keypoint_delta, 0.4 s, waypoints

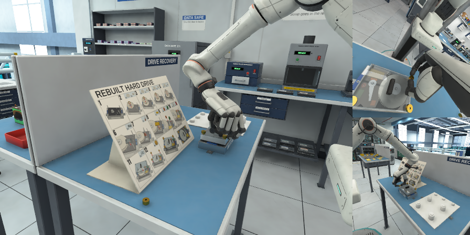R 197 317 739, 2 100 -3, 75 -3 -66, 5, tips 23 48 154, 27 85 157, 9 64 89, -14 60 79, -31 60 72. Base. Camera 369, 1 31 95, 100 -4 0

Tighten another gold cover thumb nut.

R500500494494500488515500532t501498500i500502499m500499506r499499504l500498504 B500500500
